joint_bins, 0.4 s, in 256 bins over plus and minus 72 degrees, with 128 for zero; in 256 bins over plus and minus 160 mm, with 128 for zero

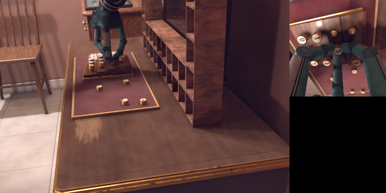R joints 45 23 57 30 -106 50, 378 -226 823, 0 0 -100, -7 -100 0, 11, tips 0 -15 151, 12 7 151, -10 6 151. Torso joints 803. Base. Camera -482 -825 1143, 80 45 -41, 47 -88 -5

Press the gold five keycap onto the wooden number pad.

128 128 128 128 128 128 0 128 112 139 145 138 144 112 138 143 128 128 128 128
